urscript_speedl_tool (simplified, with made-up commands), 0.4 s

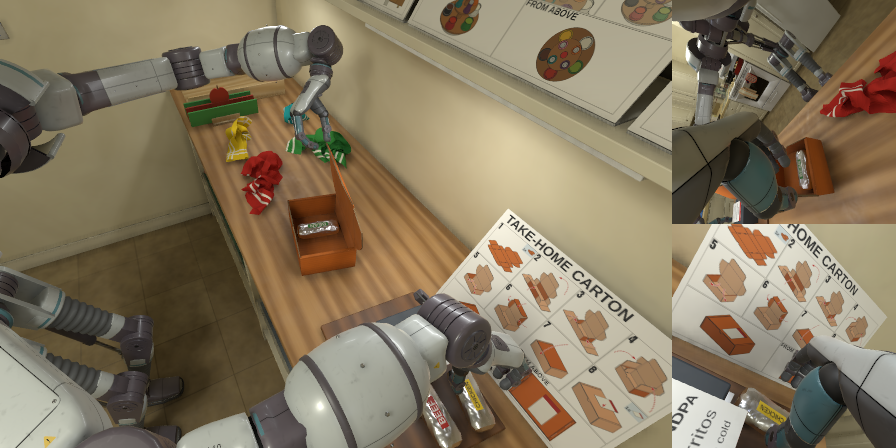R 292 708 287, 3 99 -14, 97 1 23, 72, tips 21 12 153, 30 104 155, 6 104 155. L -41 572 924, 37 87 -32, 77 -9 64, 32, tips 21 -32 153, 30 -84 154, 6 -85 155. Base. Camera 1659, 1 70 71, 100 -2 0

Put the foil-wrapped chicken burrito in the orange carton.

right: speedl(in_tool([0.002, 0.000, 0.116, 0.00, 0.00, 0.01]), a=5)
right: rq_move(101)
right: set_thumb([0.000, 0.003, 0.000])
right: set_index([0.000, 0.000, 0.000])
right: set_middle([0.000, -0.003, 0.000])
left: speedl(in_tool([0.000, 0.000, 0.000, 0.00, 0.00, 0.00]), a=5)
left: rq_move(186)
left: set_thumb([0.000, 0.000, 0.000])
left: set_index([0.000, 0.000, 0.000])
left: set_middle([0.000, 0.000, 0.000])
set_base([0.000, 0.000, 0.000])
